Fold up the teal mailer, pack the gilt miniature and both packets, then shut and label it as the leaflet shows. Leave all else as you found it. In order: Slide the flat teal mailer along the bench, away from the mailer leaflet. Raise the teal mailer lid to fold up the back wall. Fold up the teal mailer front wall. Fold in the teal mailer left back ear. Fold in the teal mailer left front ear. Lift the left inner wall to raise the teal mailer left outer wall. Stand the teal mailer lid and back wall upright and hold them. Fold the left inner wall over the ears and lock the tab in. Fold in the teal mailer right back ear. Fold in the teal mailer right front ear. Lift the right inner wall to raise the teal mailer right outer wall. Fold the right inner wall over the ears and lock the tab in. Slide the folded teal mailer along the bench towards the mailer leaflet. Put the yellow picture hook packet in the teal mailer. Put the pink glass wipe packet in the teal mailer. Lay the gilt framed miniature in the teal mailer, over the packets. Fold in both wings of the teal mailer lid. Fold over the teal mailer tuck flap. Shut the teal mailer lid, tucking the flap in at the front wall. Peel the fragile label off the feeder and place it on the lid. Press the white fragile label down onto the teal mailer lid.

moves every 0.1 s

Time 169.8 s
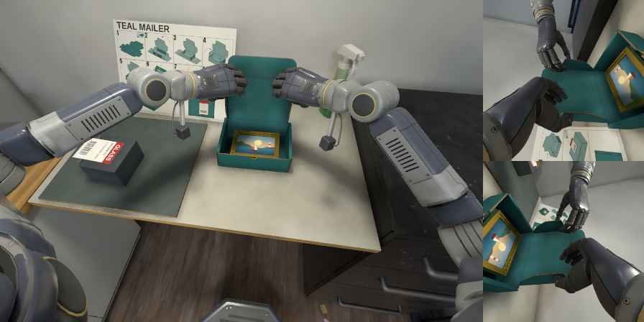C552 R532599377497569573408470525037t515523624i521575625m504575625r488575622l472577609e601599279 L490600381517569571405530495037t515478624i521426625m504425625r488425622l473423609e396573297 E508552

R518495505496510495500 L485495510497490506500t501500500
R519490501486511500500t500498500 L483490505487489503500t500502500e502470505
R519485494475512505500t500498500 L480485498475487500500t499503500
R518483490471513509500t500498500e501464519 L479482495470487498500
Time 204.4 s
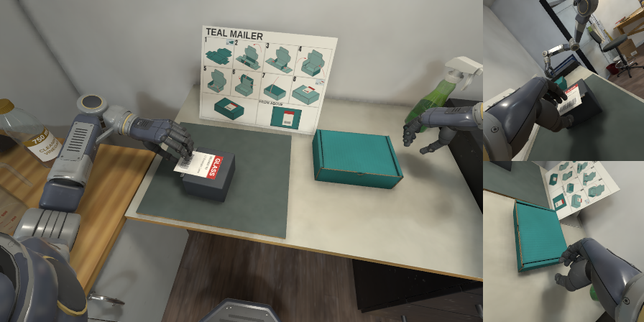C552 R617617350500600500433500574024t515528624i521566626m504567625r488567621l473569609e616591264 L458623343556582486421558519032t515477624i521430626m504430626r488430622l473427609e407611285 E508552

L502501498t500495500i500507500m500506500r500505500
L502498498t500495500i500507500m500506500r500505500l500505500
Lt500496500i500507500m500506500r500505500l500505500
L501498499t500496500i500507500m500506500r500505500l500505500
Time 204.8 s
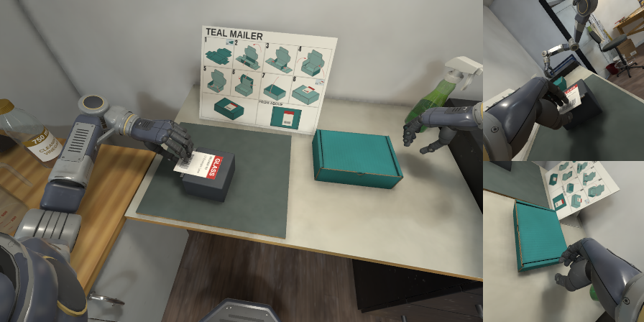C552 R617617350500600500433500574024t515528624i521566626m504567625r488567621l473569609e616591264 L459623343556582486420557519018t516471624i521439626m504437626r488436622l473433609e407611284 E508552

L501498499t499496500i500507499m500506499r500505500l500505500
L502498499t499496500i500507500m500506500r500505500l500505500
Lt500495500i500507500m500506500r500506500l500505500
L501498498t500495500i500506500m500505500r500506500l500505500
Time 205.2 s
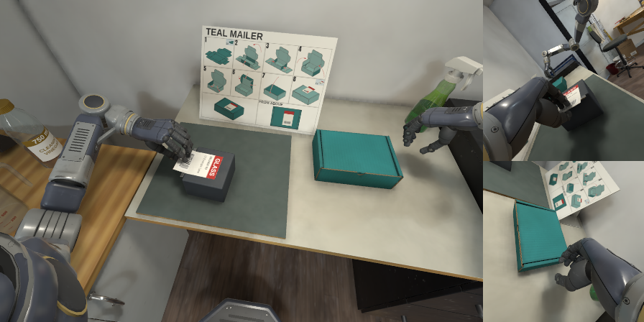C552 R617617350500600500433500574024t515528624i521566626m504567625r488567621l473569609e616591264 L459623343556582487420557519008t515468625i521446627m504445626r488443622l473439609e408611284 E508552

Lt500494500i500502499m500506500r500506500l500505500
Lt501493498i500507498m500502499r500509500l500508500
Lt501490497i500507498r500508500l500509500
Lt501491497
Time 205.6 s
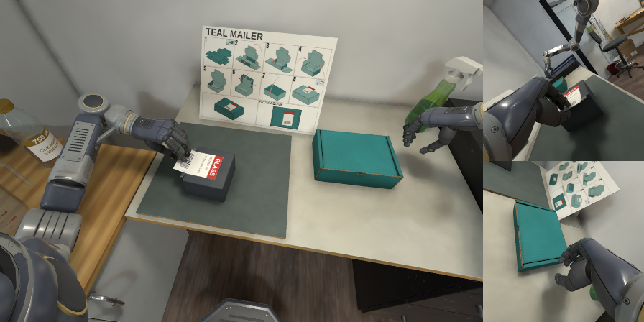C552 R617617350500600500433500574024t515528624i521566626m504567625r488567621l473569609e616591264 L460622343556582487421558519004t515467625i521448626m504446626r487450623l473447610e408611284 E508552

Lr500503499
Lr501503498
L500501499t501491497
L501499499t501490497i499506497m500501499
L502492498t501489497i499507497
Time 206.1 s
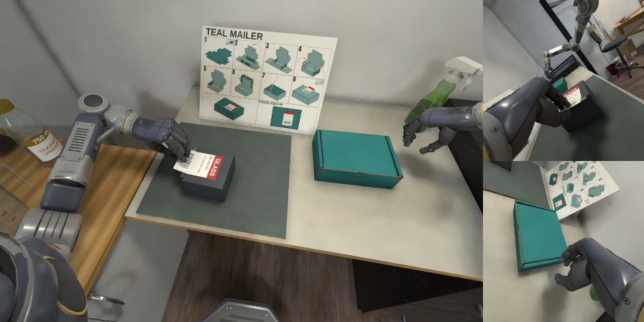C552 R617617350500600500433500574024t515528624i521566626m504567625r488567621l473569609e616591264 L460622343556582487421558519002t515465624i521449626m504447625r488451622l473451609e408611285 E508552

L504484498t501488497i499509497m500502500
L505480498i499509497m500502500
L505478497t501490497i499510497
L506479497t501489496i498512495m501504499
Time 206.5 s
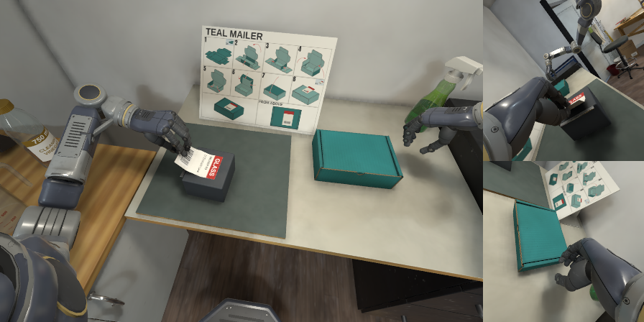C552 R617617350500600500433500574024t515528624i521566626m504567625r488567621l473569609e616591264 L462614342556582486420557519000t515462624i521451625m504449624r488453621l473451609e407610286 E508552

L506479498t501487495
L505479498t502486495m501505498e497492506
L504478497e496491505
L502478497t503484494i500512495m500505497
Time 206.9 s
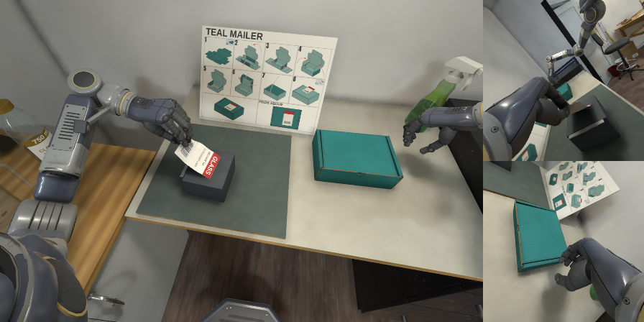C552 R617617350500600500433500574024t515528624i521566626m504567625r488567621l473569609e616591264 L464605342556582487420557519000t514461623i519451625m505449625r488453621l473451609e406607288 E508552

L504478499500499499500
L517481501500494499500t504482493i501514494m500506497
R501499499 L531484503500488500500
R502499499 L541489503500483500500t504480492i502515493m500506497r500501499e505509496
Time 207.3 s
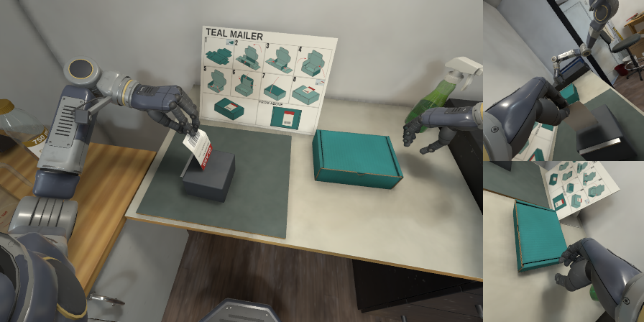C552 R617617350500600500433500574024t515528624i521566626m504567625r488567621l473569609e616591264 L472597343557582491419557512000t514461623i520452625m504449625r488453621l473451609e407607289 E508552

R503499498 L546494503500481500500
R502500498 L547496504500481500500t503478491m501507496
R502500499 L547497504500481499500t504477491i500516493
R501499499 L547499504500481499500t505476490i500517492m501508496
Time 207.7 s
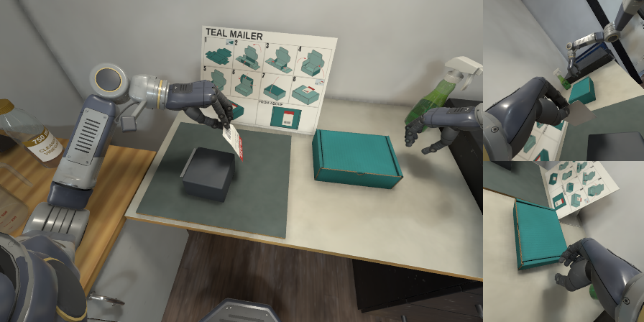C552 R618617350500600500433500574024t515528624i521566626m504567625r488567621l473569609e616591264 L492594346557582507419557489000t514460623i519451625m505449625r488454620l473451609e411612287 E508552

R501499499 L548500504501481500500e511504504
R502499498 L548501505501481500500t504475488i499518491m500509494e512501508
L548501504501481499500
R501499499 L548501504500481499500
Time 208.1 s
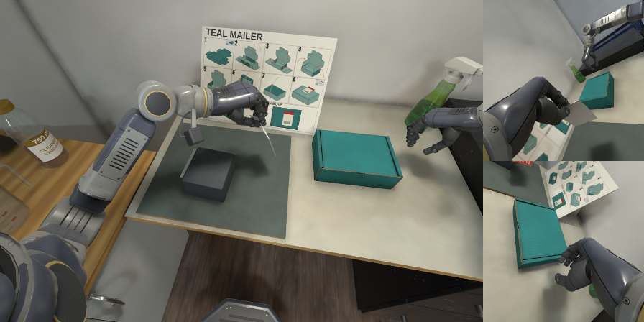C552 R619617350500600500433500574024t515528624i521566626m504567625r488567621l473569609e616591264 L513595349552582522425557467000t514460623i521451625m505449624r488454620l473451609e417613291 E508552

R502499499 L548501504501480500500
L548502504501480500500
R501500498 L549502504501481500500
R501499498 L548503505501481500500
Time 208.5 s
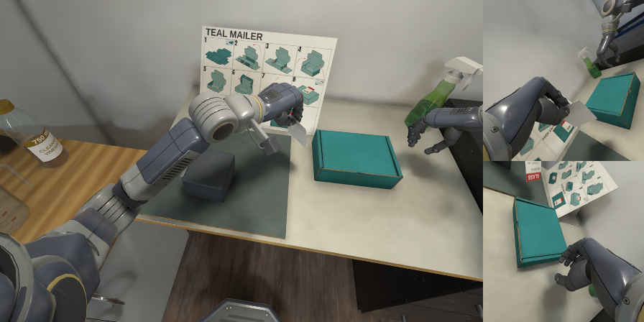C552 R620617350500600501433500574024t515528624i521566626m504567625r488567621l473569609e616590264 L534596352544582536437557447000t514460623i520451625m505449624r488454620l473451609e434613299 E508552

R502499498 L548503506501480500500
R501499499 L548503506501480500500e558491511
R501499499 L548503505501480500500e558485510
L548504505500480500500t505476489m500510494e560480505
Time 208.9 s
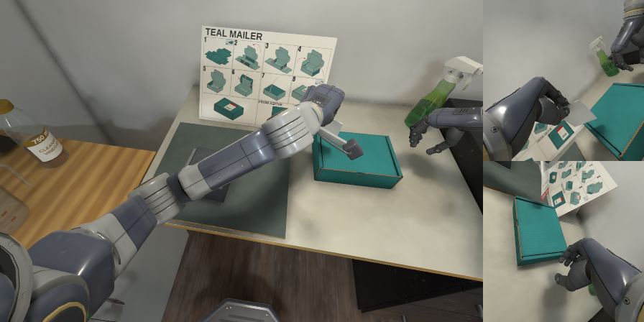C552 R621617350500600500433500574024t515528624i521566626m504567625r488567621l473569609e616590264 L555597355532582547455557431000t514460623i520451625m505449624r488454620l473451609e458609304 E508552

R501498499 L548504505500481500500e562476500
R501499498 L548504506501481500500e563472494
R501499498 L546504506501481500500e563467488
L539502504501484500500
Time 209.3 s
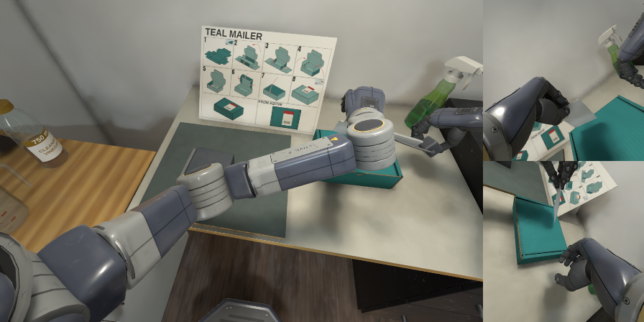C552 R622617350500600500433500574024t515528624i521566626m504567625r488567621l473569609e616590264 L576599359518582554476557421000t515460623i520451625m502450624r488455620l473451609e485598302 E508552

R500499499 L531502503501487500500
L526502503501488500500
R499498499 L518501502501491500500
hold
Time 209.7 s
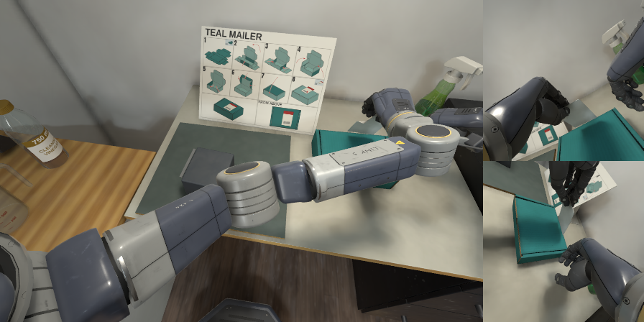C552 R622618350500600500433500574024t515528624i521566626m504567625r488567621l473569609e616590264 L588600360509582557489557419000t515460623i520451625m502450624r488455620l473451609e503585294 E508552

Lt503476489i498519491m503509495
hold
hold
hold
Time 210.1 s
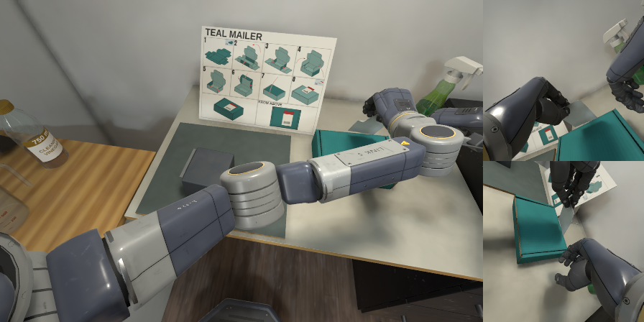C552 R622617350500600500433500574024t515528624i521566626m504567625r488567621l473569609e616589264 L588600360508582557490557419000t515460623i522451625m504449624r488455620l473451609e503585293 E508552

Li497518491m501511494
L498499498
hold
L497499499
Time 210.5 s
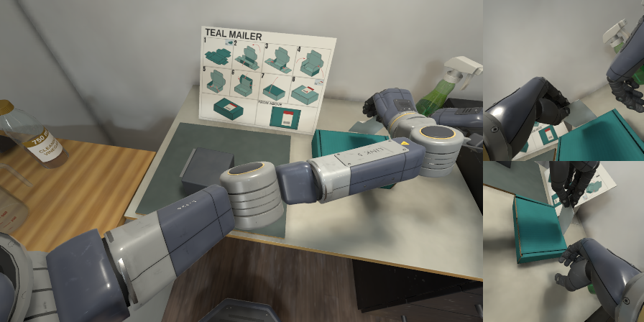C552 R622617350500600500433500574024t515528624i521566626m504567625r488567621l473569609e616589264 L588600360508582557490558419000t515460623i522451625m502450624r488455620l473451609e503585294 E508552

hold
hold
L497507495500500501500
L497514491500501501500
